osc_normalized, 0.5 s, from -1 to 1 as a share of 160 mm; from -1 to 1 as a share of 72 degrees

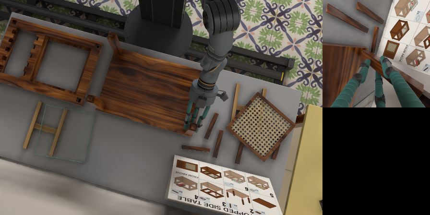R 593 317 119, 71 0 -70, 36 86 36, 35. Base. Camera 735 231 1350, -15 -4 -99, -28 96 0

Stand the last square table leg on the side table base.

[0.003, -0.001, -0.054, 0.000, 0.000, 0.000, 0.12, 0.000, 0.000, 0.000]
